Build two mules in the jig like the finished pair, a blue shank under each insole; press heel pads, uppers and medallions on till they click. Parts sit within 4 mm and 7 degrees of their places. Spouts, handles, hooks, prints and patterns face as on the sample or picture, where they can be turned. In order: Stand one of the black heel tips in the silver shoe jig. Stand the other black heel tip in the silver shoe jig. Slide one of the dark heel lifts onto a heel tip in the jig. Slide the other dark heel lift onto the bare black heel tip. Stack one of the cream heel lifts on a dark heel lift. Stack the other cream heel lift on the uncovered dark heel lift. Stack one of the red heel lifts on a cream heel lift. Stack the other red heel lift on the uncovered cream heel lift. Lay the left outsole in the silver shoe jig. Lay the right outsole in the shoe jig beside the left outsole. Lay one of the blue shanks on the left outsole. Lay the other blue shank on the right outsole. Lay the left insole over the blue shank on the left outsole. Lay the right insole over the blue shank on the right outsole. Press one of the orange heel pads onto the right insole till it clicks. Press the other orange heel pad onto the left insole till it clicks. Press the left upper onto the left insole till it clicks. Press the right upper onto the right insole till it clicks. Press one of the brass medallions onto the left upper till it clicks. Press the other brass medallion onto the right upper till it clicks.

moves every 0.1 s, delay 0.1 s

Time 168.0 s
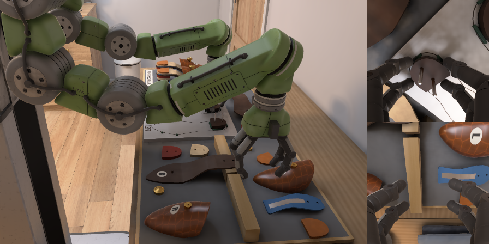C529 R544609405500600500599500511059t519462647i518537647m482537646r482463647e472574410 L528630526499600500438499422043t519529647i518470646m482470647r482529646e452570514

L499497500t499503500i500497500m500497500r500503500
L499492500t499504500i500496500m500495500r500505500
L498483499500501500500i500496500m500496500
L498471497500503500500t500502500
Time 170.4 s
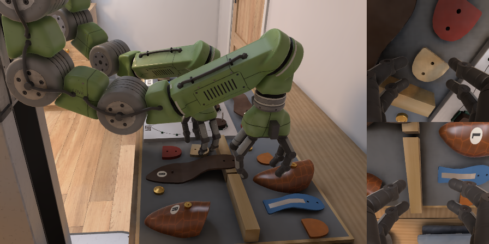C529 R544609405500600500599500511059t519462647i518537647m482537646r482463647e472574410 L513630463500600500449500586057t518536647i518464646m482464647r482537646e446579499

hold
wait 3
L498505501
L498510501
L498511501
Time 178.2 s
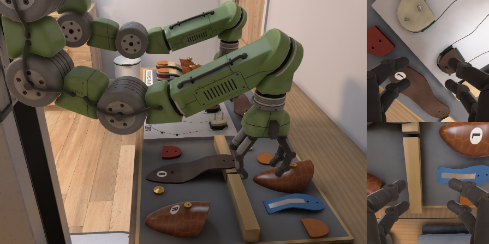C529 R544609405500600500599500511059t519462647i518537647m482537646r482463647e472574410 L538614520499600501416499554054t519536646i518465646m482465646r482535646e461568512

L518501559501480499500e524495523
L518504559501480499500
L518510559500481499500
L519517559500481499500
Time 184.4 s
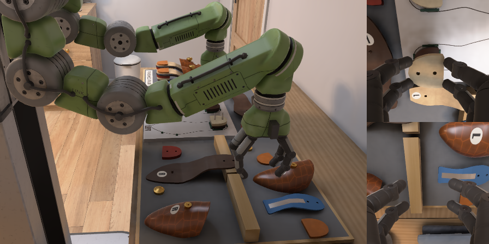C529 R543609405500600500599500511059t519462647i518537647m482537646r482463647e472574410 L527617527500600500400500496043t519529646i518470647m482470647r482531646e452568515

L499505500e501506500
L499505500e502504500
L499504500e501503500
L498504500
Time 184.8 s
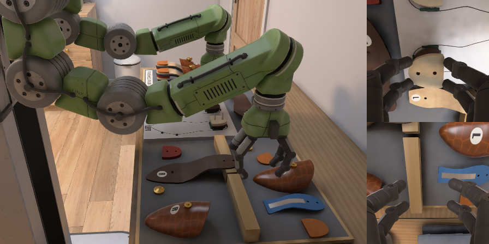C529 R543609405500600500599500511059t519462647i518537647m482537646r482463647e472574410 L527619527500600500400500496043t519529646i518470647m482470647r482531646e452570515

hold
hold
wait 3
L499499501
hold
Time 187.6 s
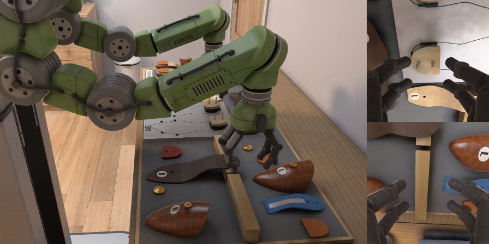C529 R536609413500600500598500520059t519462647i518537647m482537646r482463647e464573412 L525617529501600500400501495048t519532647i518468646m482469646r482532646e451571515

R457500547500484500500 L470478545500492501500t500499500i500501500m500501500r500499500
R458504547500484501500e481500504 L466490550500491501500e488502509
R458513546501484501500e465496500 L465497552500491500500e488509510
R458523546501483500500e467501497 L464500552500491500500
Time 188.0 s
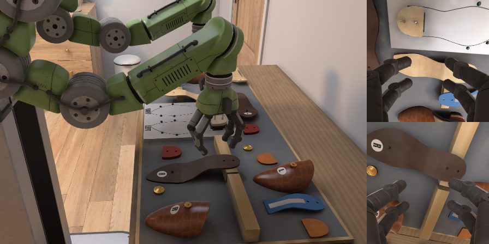C529 R519609432500600499591500542059t519462647i518537647m482537646r482463647e449574416 L513607546500600499401500484047t519531647i518469647m482469647r482532646e445567518

R457532547501484500500 L463500551501491501500
R459537544501485501500 L461501550501492501500
R464536538501486501500 L461501549501492501500
R472531530501489500500 L459502547501491501500
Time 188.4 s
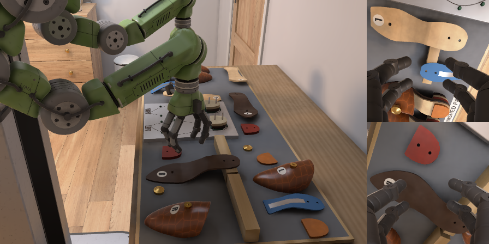C529 R502621451500600499579500561059t519462647i518537647m482537646r482463647e437578414 L498607568500600499404500472047t519531647i518469647m482469647r482532646e441569522

R482520519501493500500 L456503545501491501500
R491509509 L454503538501491500500
R496503502 L454502527501492500500
R498501500 L460502515501494501500
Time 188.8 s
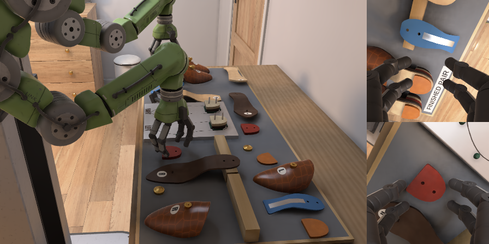C529 R494630460500600500571500570059t519462647i518537647m482537646r482463647e435584412 L480609586500600499408500460047t519531647i518469647m482469647r482532646e438570527

L474500506501496501500
R500500499500499500500 L487500501
hold
hold
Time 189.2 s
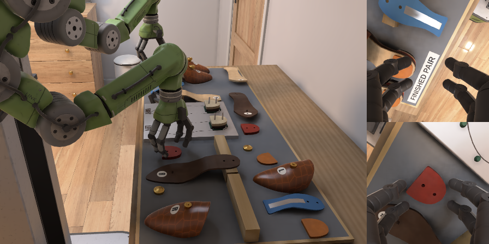C529 R493630460500600500571500570059t519462647i518537647m482537646r482463647e435584412 L469609590500600500411500454047t519531647i518469647m482469647r482532646e435571526

hold
hold
R499499499
hold
hold
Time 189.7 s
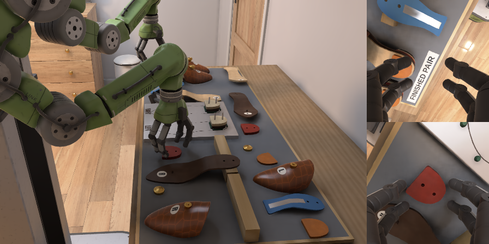C529 R493630460500600500571500570059t519462647i518537647m482537646r482463647e435584412 L469609590500600500411500454047t519531647i518469647m482469647r482532646e435571526

L499499498
hold
hold
hold
R499506499
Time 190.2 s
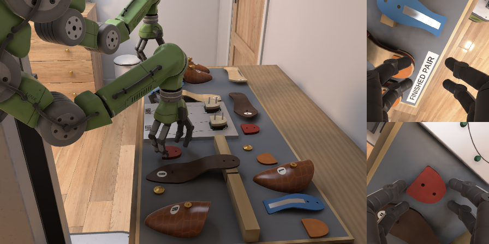C529 R493630460500600500571500570059t519462647i518537647m482537646r482463647e435584412 L468609590500600500411500454047t519531647i518469647m482469647r482532646e434571525

R499512499
R500512500
R500507500
R499504499
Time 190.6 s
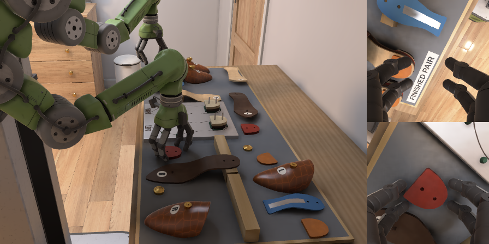C529 R494634460500600500571500570058t519462647i518537647m482537646r482462647e435585412 L468609590500600500411500454047t519531647i518469647m482469647r482532646e434571525

hold
Ri500501500
Rt500506500i500494500m500495500r500505500
Rt500512500i500489500m500489500r500511500
Rt500512500i500488500m500488500r500512500
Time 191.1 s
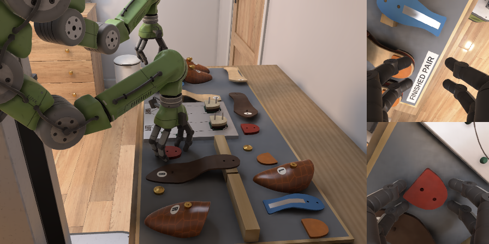C529 R494634460500600500571500570058t519463647i518537646m482537646r482462646e435586412 L468609590500600500411500454047t519531647i518469647m482469647r482532646e434571525

Rt500507500i500488500m500489500r500512500
Rt500502499i500499500m500499500r500501500
Rt500506498i500496499m500493498r500503499
Rt500510497i500491498m500488497r500508498
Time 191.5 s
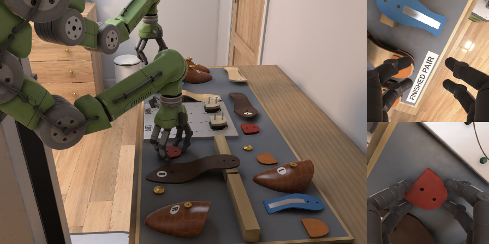C529 R493634460500600500571500570044t519470647i518531647m482530647r482469647e435586412 L468609590500600500411500454047t519531647i518469647m482469647r482532646e434571525

Rt500511497i500489497m500486496r500511497
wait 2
R499500499t500508498i500491498m500489497r500506499
R500497500t499507498i500493498m500491498r500505499
R505489505t499506499i500494499r500504500
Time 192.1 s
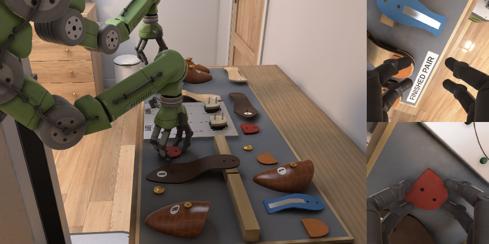C529 R494634460500600500571500570042t519472646i518530646m482529646r482471646e435586412 L468609590500600500411500454047t519531647i518469647m482469647r482532646e434571525

R513480512500499500500i500495499m500492499r500503500
R524472522500498500500t500506499m500493499
R533467532500498500500i500496500
R540467539501498500500t500506499 L500500500
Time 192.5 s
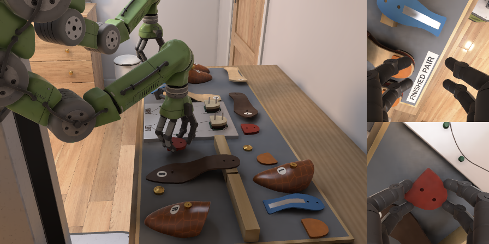C529 R499627465500600500570500571042t519471647i518530646m482529646r482469646e441583418 L468609590500600500411500454047t519531647i518469647m482469647r482532646e434571525

R543472541501497500500m500494499
R543481541501497499500r500503499
R542489540500497499500t499505499
R538497536501497499500
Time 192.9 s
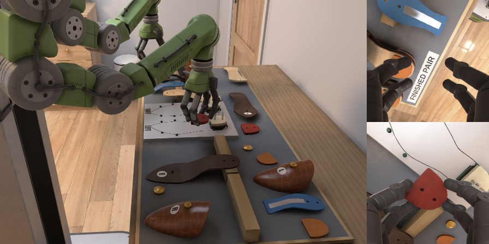C529 R516616482499600500567501574043t519472647i518530646m482529646r482470646e460574434 L469609590500600500411500454047t519531647i518469647m482469647r482532646e435571525

R532501531501497499500r500502500e529486526
R520505520i500496499
R510505510
hold
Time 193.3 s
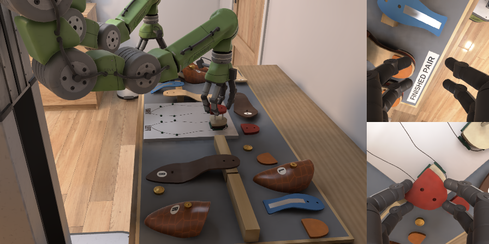C529 R530616495499600499565501576043t519471647i518530647m482529646r482469646e473568446 L469609590500600500411500454047t519531647i518469647m482469647r482532646e434571525

hold
R499500499501500499500
hold
hold
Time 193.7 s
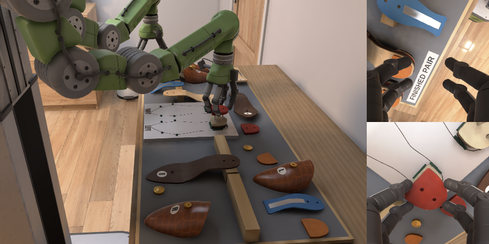C529 R530617496500600500565500576043t519471647i518530646m482529646r482469646e473569446 L468609590500600500411500454047t519531647i518469647m482469647r482532646e434571525

R499501499500500499500
R499502499
R498503499
R499504499
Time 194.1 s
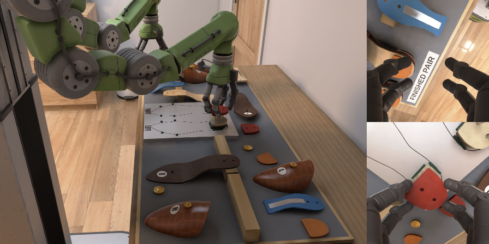C529 R531618496501600500565499576043t519471647i518530646m482529646r482469646e473569446 L469609590500600500411500454047t519531647i518469647m482469647r482532646e434571525

R499504499
R499503499
R499502499
hold
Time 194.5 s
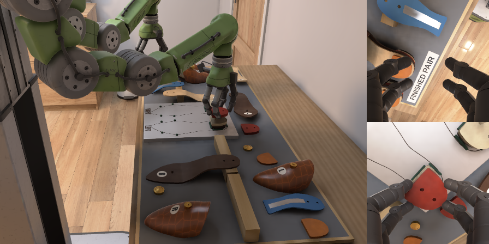C529 R530619496501600500565499576043t519471647i518530646m482529646r482469646e473570446 L469609590500600500411500454047t519531647i518469647m482469647r482532646e434571525

hold
hold
R499504499
R499510499
R499511499
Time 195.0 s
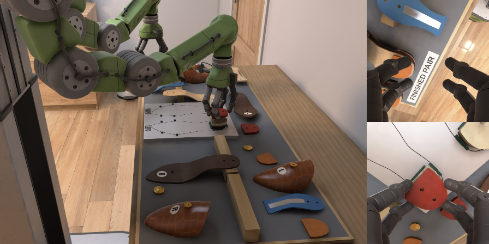C529 R530621496501600500565499576043t519471647i518530646m482529646r482469646e473571446 L469609590500600500411500454047t519531647i518469647m482469647r482532646e434571525

R500508499t500504499i500497500m500495499r500502500
R499505499t500501500i500499500m500498500r500501500
R499503499t500499500i500501500m500501500r500499500
Rt500499500i500501500
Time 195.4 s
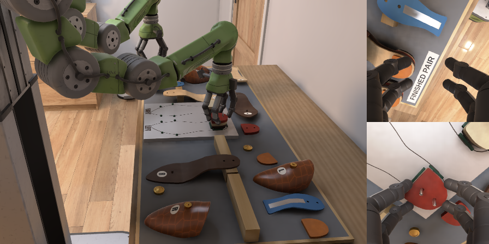C529 R530625496501600500565499576043t519471647i518531647m482529647r482469646e472572446 L469609590500600500411500454047t519531647i518469647m482469647r482532646e434571525

Rt500498500i500502500m500502500r500498500
Rt500498500i500503500m500503500r500497500
Rt500493500i500506500m500506500r500493500
Ri500505500r500494500
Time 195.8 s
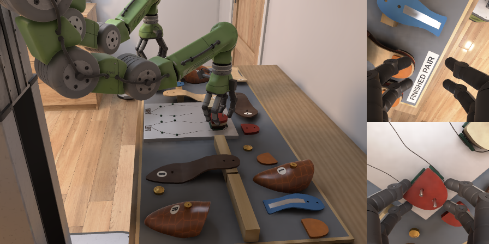C529 R530625496501600500565499576048t519468647i518533647m482532647r482467646e472572445 L469609590500600500411500454047t519531647i518469647m482469647r482532646e434571525

Rt500496500i500503500r500497500
R499497499t500497500i500502500m500503500r500499500 L500499498
R499493499t500494500i500506500m500507500r500495500 L503499497500501500500
R499485497500499500500 L512499493500504500500
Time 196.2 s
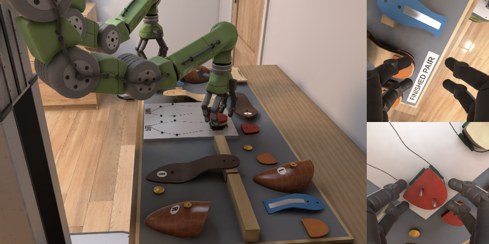C529 R530625496501600500565499576059t519462647i518537647m482537647r482462646e472572445 L469609590500600500411500454047t519531647i518469647m482469647r482532646e434571525

R500472492500496500500i500505500 L526499487500508500500
R502464481500490500500 L538499478500512500500
R505464465500482500500 L545499469500515499500
R506472451500476500500r500499500 L547499462500516499500e511503495
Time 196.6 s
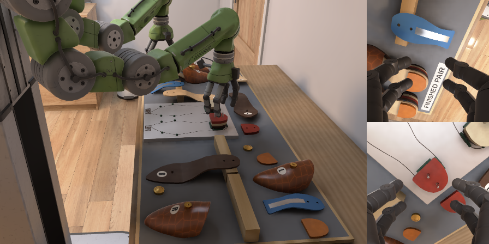C529 R531613492502600501557499582069t519458647i518543647m482542647r482458646e472569444 L481609584499600500406499466047t519531647i518469647m482469647r482532646e437570525

R507484442500471501500 L546498456500517499500
R508494438499468501500 L543498452500517499500
R508499436499466500500 L541500451499517499500
R508500436499466500500 L541500451499517499500
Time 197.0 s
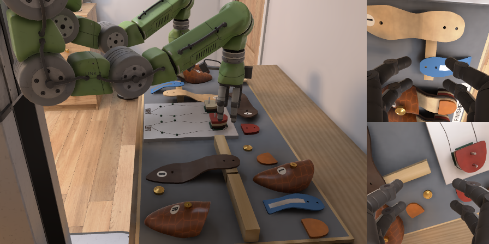C529 R535607468501600502518498598069t519457647i518543647m482543647r482457646e470565433 L500609566499600500400499490047t519531647i518469647m482469647r482532646e441570522

R508501436498467500500 L540499451500517499500
R509502437498467500500 L539499450500517500500
R508503437499467500500 L539499449499517500500
R508504439499468500500 L539499449499517499500
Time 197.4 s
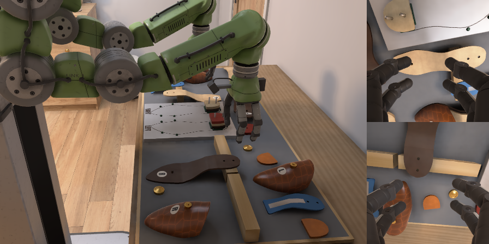C529 R539608442501600501471499596069t519457647i518543647m482543647r482457646e466563422 L517609546499600501401499515047t519531647i518469647m482469647r482532646e448569519

R507504446499472500500e503500485 L538499449499517499500
R505503457498478500500e504503488 L538500449499517499500e517498495
R503501474499486500500 L538503449499517499500
R501499487499493500500 L538509450500517499500
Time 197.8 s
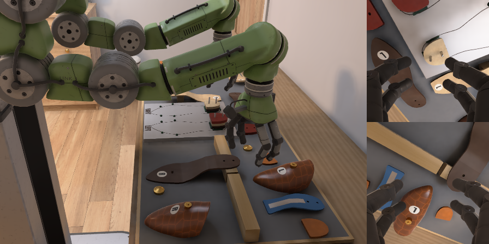C529 R542609422500600501439499579069t519457647i518543647m482543647r482457646e467562415 L534610524499600500408499538047t519531647i518469647m482469647r482532646e459567515

L538521450499517499500
L537530452499516499500
L533534457499515499500
L526530467500512498500
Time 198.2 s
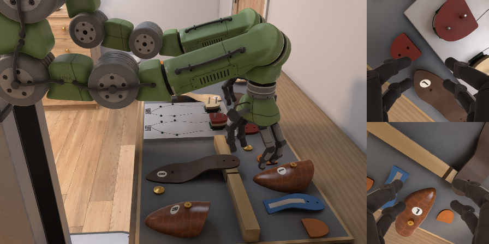C529 R542609420500600500436500577069t519457647i518543647m482543647r482457646e467562414 L550619504498600500419499559047t519531647i518469647m482469647r482532646e473567509

R498500500 L516520480500507498500
L507511491499503499500
L502504498499501499500
hold
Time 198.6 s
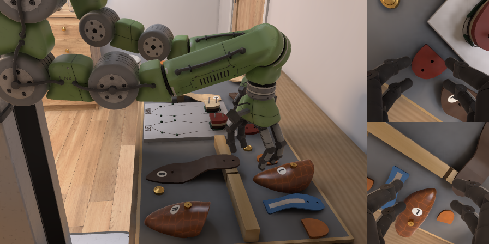C529 R542609420500600500436500577069t519457647i518543647m482543647r482457646e467562414 L556627496499600500425499567047t519531647i518469647m482469647r482532646e480568504

L499499501
hold
hold
hold
L499499502
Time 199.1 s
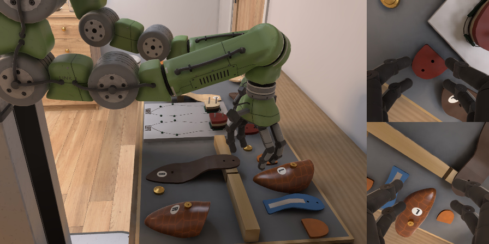C529 R542609420500600500436500577069t519457647i518543647m482543647r482457646e467562414 L557627496500600500425500567047t519531647i518469647m482469647r482532646e480568505

hold
hold
L499500500
hold
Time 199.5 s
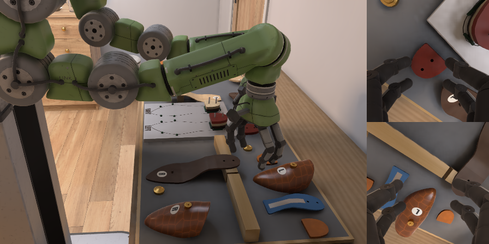C529 R542609420500600500436500577069t519457647i518543647m482543647r482457646e467562414 L557627496500600500425500567047t519531647i518469647m482469647r482532646e480568505

hold
L499504500
L499510500
L499512500
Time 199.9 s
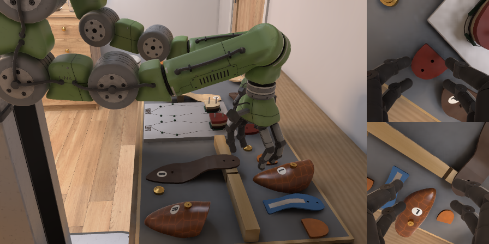C529 R542609420500600500436500577069t519457647i518543647m482543647r482457646e467562414 L557629496499600500425500566047t519531647i518469647m482469647r482532646e480569505

L500509500
L499507500
L499504500
L499502500
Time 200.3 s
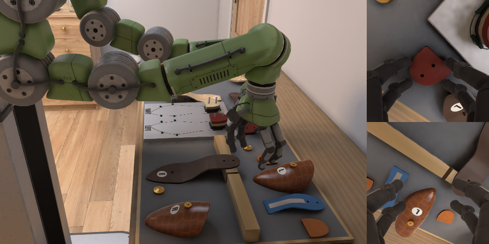C529 R542609420500600500436500577069t519457647i518543647m482543647r482457646e467562414 L557633496499600500425500567047t519531647i518469647m482469647r482532646e480570505

Le500505499
hold
hold
hold
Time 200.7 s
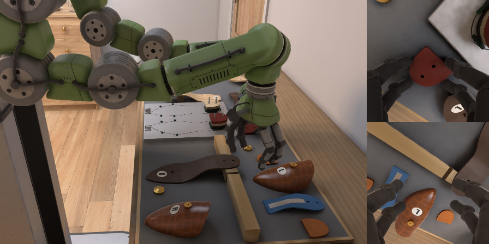C529 R542609420500600500436500577069t519457647i518543647m482543647r482457646e467562414 L557633496500600500425500567047t519531647i518469647m482469647r482532646e480571505

Lt500495500i500505500m500504500r500496500
Lt500490500i500510500m500510500r500490500
Lt500488500i500512500m500512500r500489500
Lt500501500i500499500m500501500r500489500
Lt500499499i500504499m500503499r500496499
L498502500500500500500t500496498i500509497m500508497r500491497
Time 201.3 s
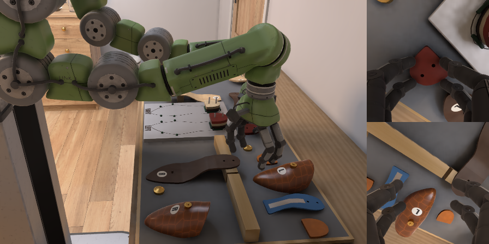C529 R542609420500600500436500577069t519457647i518543647m482543647r482457646e467562414 L557633496500600500425500567033t519523647i518474647m482475647r482527648e480571505

Lt500493498i500512497m500511497r500490496
Lt500493498i500513496m500512496r500488496
Lr500487496
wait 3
L498500500
L498496501
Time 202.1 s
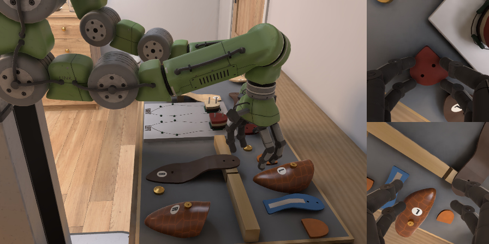C529 R542609420500600500436500577069t519457647i518543647m482543647r482457646e467562414 L557633496500600500425500566033t519523646i518475647m482475646r482527647e480571505

L498488501
L497479503
L491471509
L482466518
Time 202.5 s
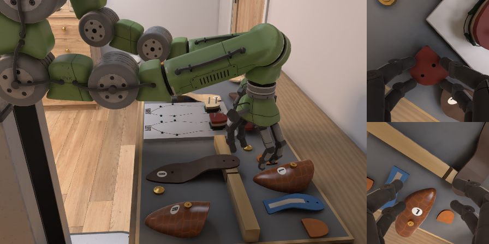C529 R542609420500600500436500577069t519457647i518543647m482543647r482457646e467562414 L556627497500600500425500567033t519523646i518475646m482475646r482527647e479570505

L472467529e477501512
L463473539500500500500e472506516
L458483545
L458491546
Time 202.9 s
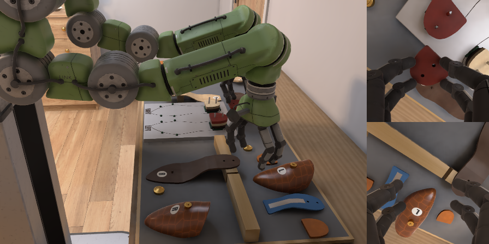C529 R542609420500600500436500577069t519457647i518543647m482543647r482457646e467562414 L544615510501600500425501567033t519523646i518475646m482475646r482527647e470570509

L462499541
L468503534
L478505523
L487505512501500500500
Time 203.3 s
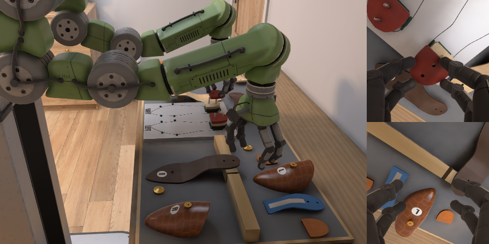C529 R542609420500600500436500577069t519457647i518543647m482543647r482457646e467562414 L529614525501600499425501567033t519523646i518475646m482475646r482527647e456573514

hold
L498501501
hold
R499499500
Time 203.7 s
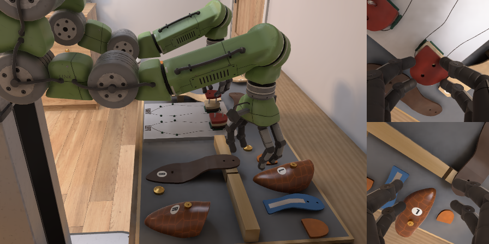C529 R542609420500600500436500577069t519457647i518543647m482543647r482457646e467562414 L528616527501600500426501567033t519523646i518475646m482475646r482527647e454574515

hold
L499501500500500502500
L499502499500501503500
L499503499
L499504500
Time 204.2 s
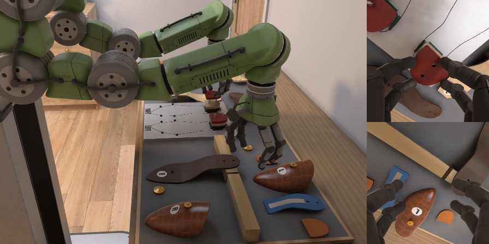C529 R542609420500600500436500577069t519457647i518543647m482543647r482457646e467562414 L528616527499600500426499567033t519523646i518475646m482475646r482527647e455574515

L499504500
L499503500
hold
L499500500
